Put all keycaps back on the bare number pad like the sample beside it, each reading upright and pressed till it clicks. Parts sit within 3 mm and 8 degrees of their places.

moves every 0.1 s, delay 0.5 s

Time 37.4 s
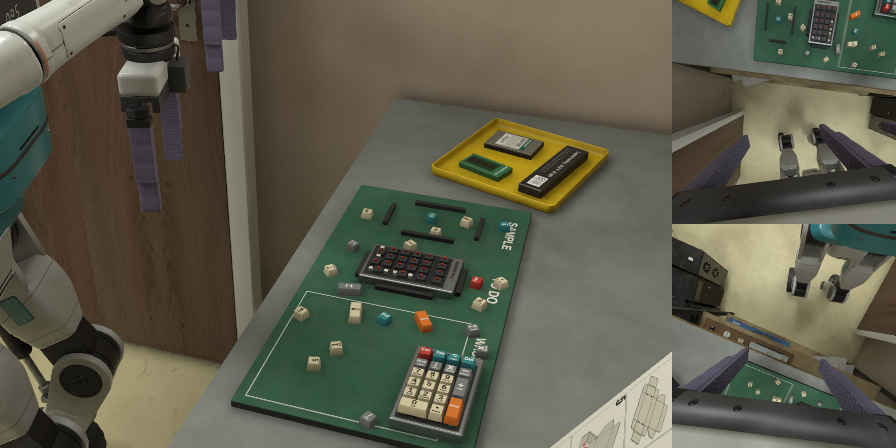C533 R444642492500600500505500600128e407587428 L457627568500600500495500400128e430579635

hold
B504500502
B514500506
B527500512
B539501519
B549501524
B557501526
B561501528
B561502529
R500500501 L500500501 B559502528
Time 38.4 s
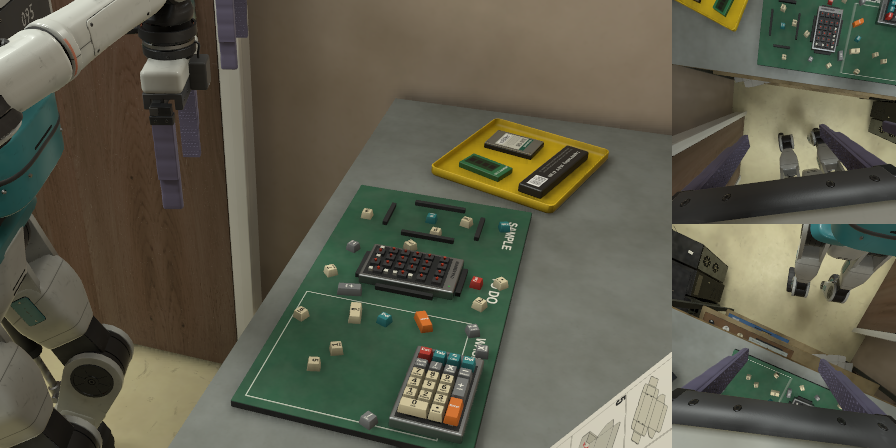C533 R456642495500600500501500600128e421587430 L466627571500600500499500400128e437579638

B554502525
B545501522
B535500517
R498499499 L498499499 B522500511
B509500504
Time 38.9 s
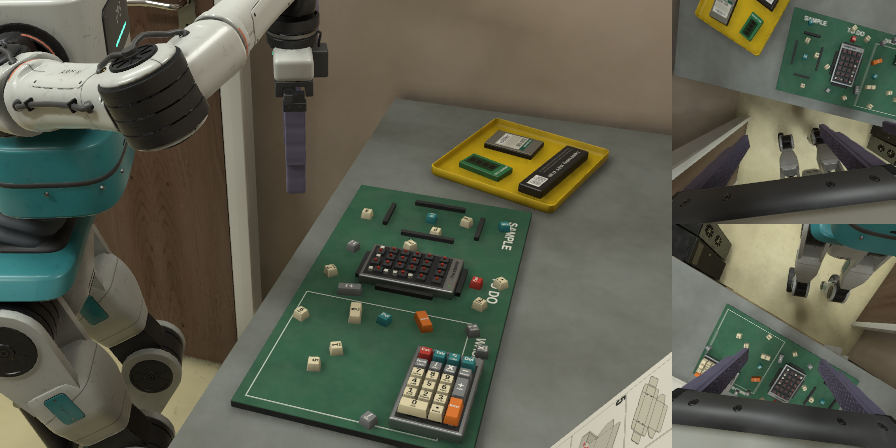C533 R494642507500600500491500600128e466587439 L496627584500600500509500400128e459579647

hold
hold
hold
hold
hold
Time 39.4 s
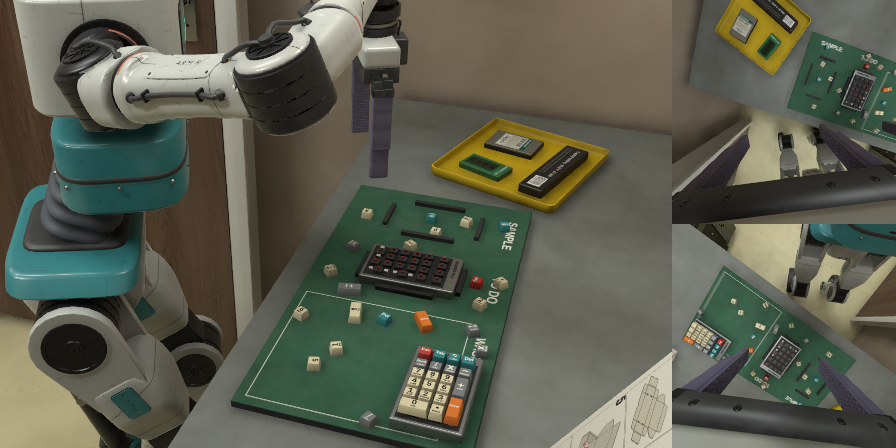C533 R513643515499600500485500599128e488587445 L510627592500600500515500401128e470579652

hold
R496508490500501501460 L511500522e491495509
R492518479500502503460 L522501543e486498517
R487527469499503504460 L523501548e488504517
R485532462499504505500 L519503541
R483534458499505506500 L512502524
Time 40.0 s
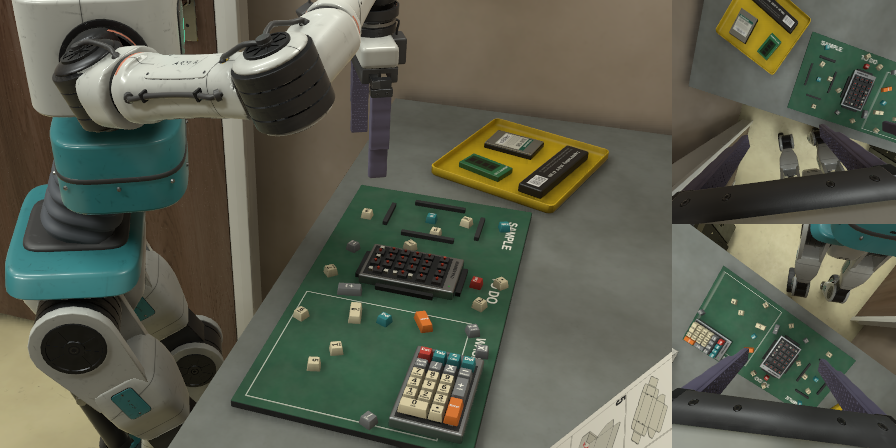C533 R512642514500600500485500599128e487587445 L510627591500600500515500401128e470579652

R483535457499505506460
R483535458499505506460
R483535458499505506460
R483535459499504506476
R484535459500504506500
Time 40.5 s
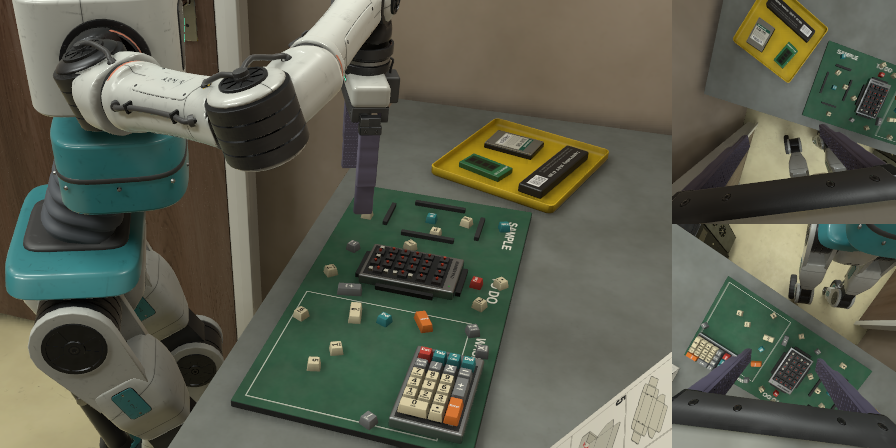C533 R506655500493600500491500600096e476597431 L519628611500600499515499401128e465580659

R485535462500505506500
R487535467499504505500
R491529477499503504500
R496522488
R499513496500501501500
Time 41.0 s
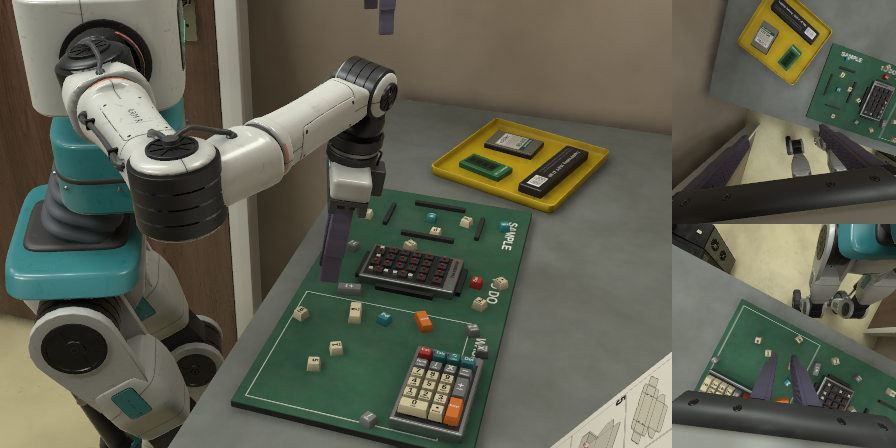C533 R497674477482598500499500600024e458607419 L520628612500600500515500401128e465580659

R500505499
hold
R500500500
hold
hold
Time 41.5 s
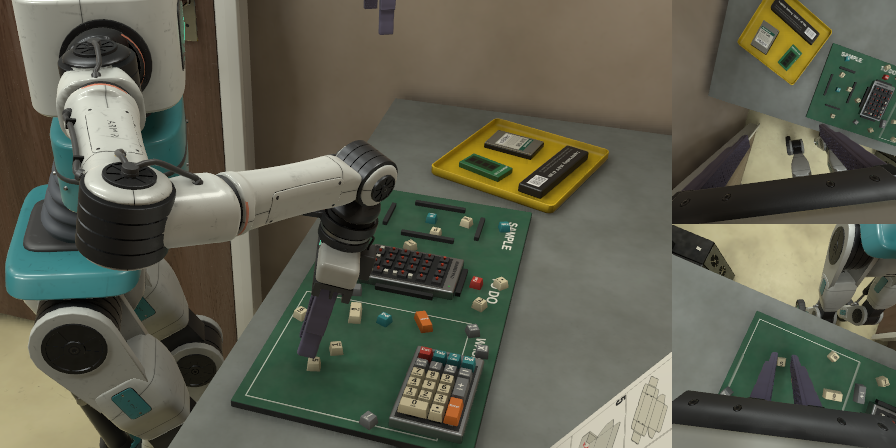C533 R491690464474597501505500600024e451609417 L520627611500600500515500401128e465580659

R499506500
R498511500500500500484
R498508500
hold
R500500500
hold
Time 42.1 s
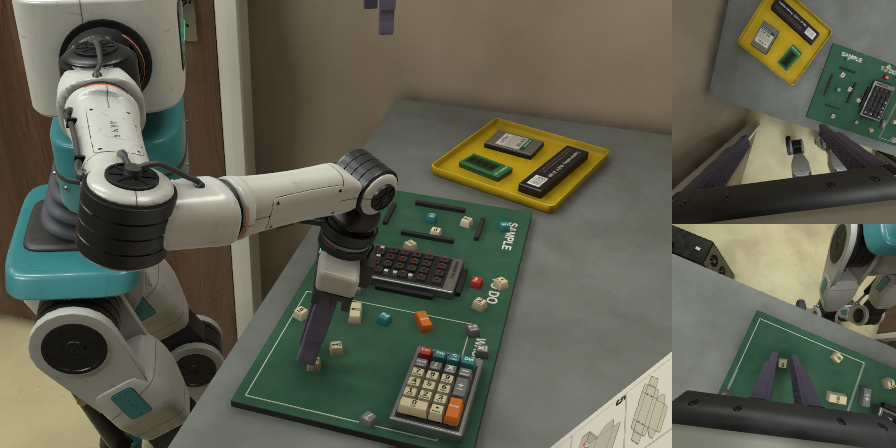C533 R491692464474597502506500600024e452609417 L520627611500600500515500401128e465580659

hold
hold
hold
R500494500
R501487501
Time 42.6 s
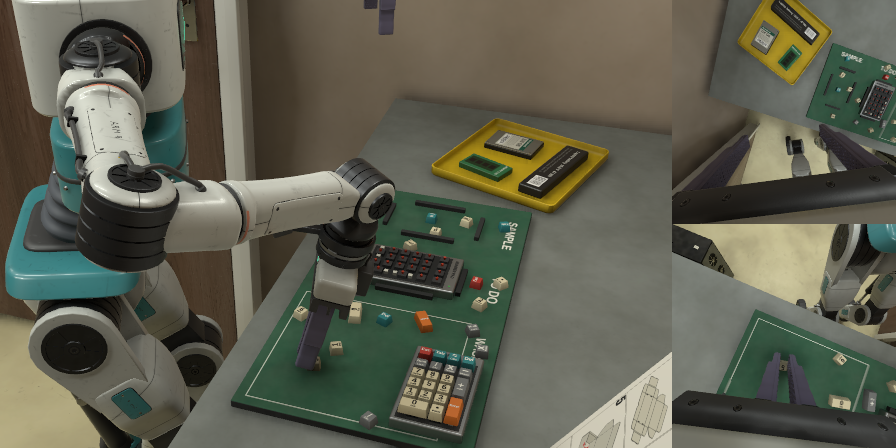C533 R491694464474597502506500600014e452610417 L520628611500600500515500401128e465580659

R504481506500501500500
R508479514500502500500
R516483527500504500500e527493510 Le500500500
R523489540500505500500
R527494546500506500500
R527499548500506500500
R527500547501506500500
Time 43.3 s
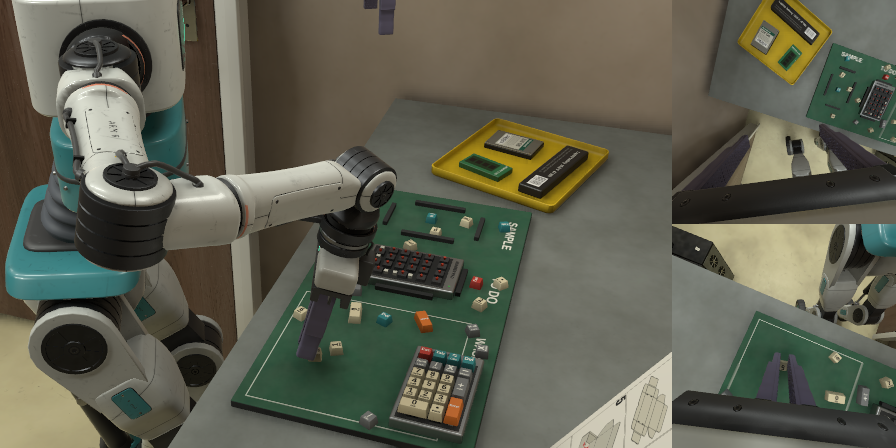C533 R492687466475597502507500600014e453609418 L520627611500600500515500401128e465580659

R527500547501506500500
R527500547501506499500
R526500547500506499500
R526500545500506499500e528497535
R524500541501506499500e524498534
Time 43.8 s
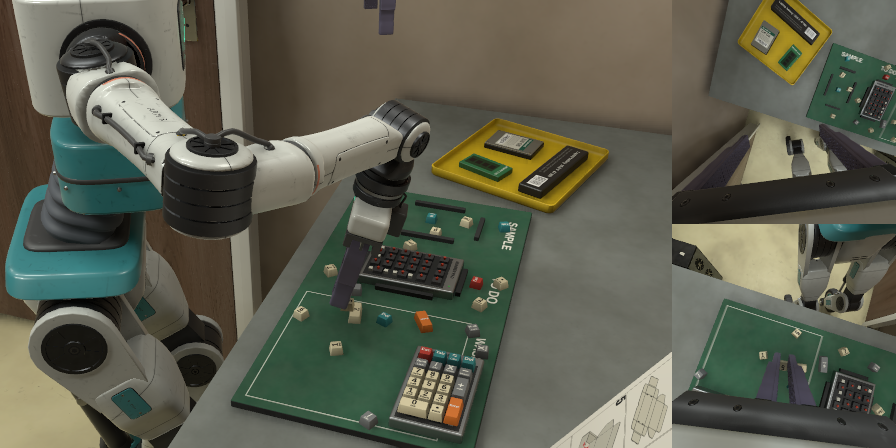C533 R505683488474597503517501599014e477606431 L520627611500600500515500401128e465580659

R519500532501504499500e517500527
R512501522501502499500
R506502510500501499500
R502503502500501500500
R500503500
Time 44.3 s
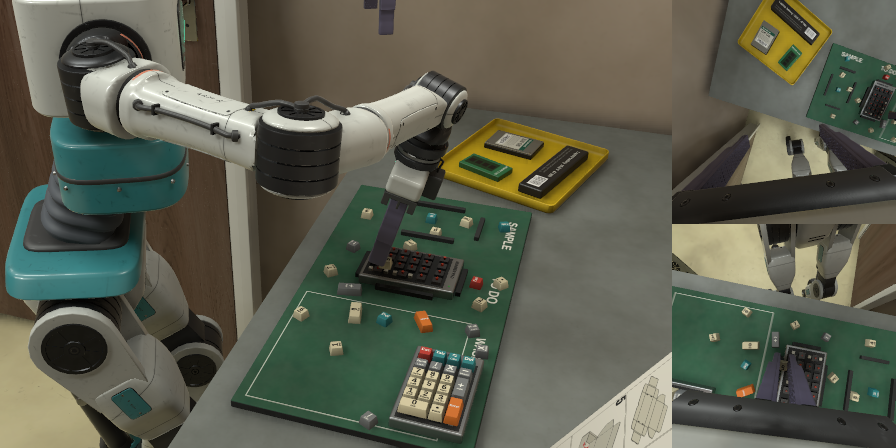C533 R520683513475597506528501596014e495606450 L520628611500600500515500401128e465580659

R500502500
hold
hold
R500504499
R500508500
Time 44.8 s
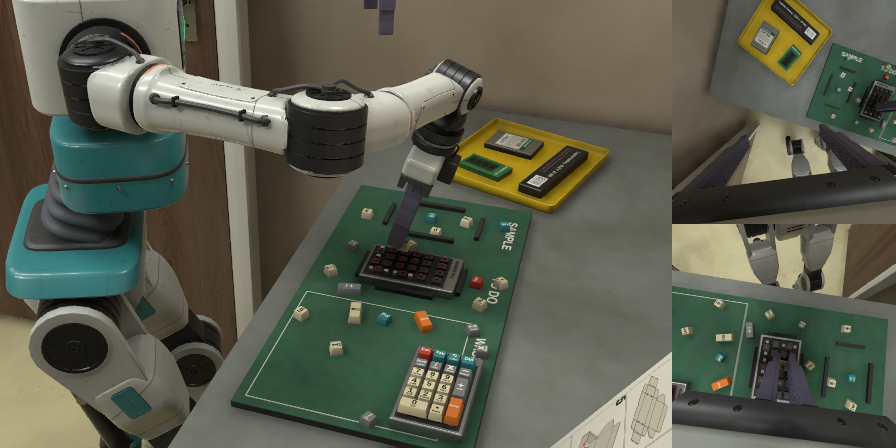C533 R524684521475597508531500595014e498606456 L520628611500600500515500401128e465580659

R500509500
R501507500
R501507500
R500508500
R500510500
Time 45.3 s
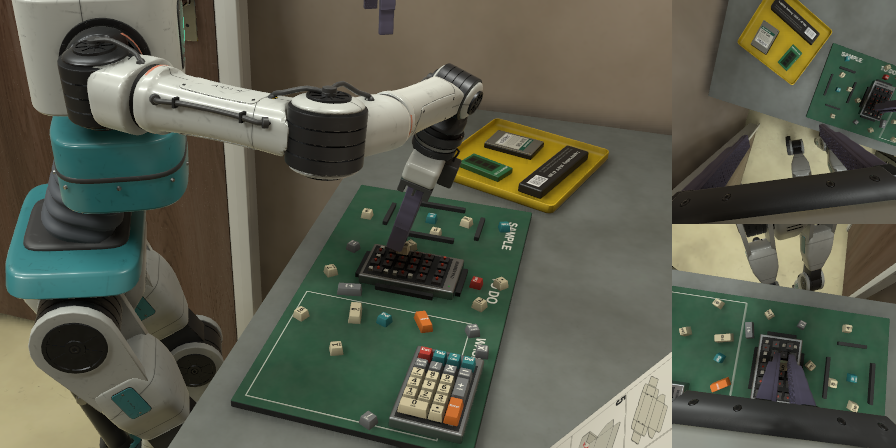C533 R524686521475597508531500595014e498607456 L520627611500600500515500401128e465580659

R500512500
R500513500
hold
hold
R500506500
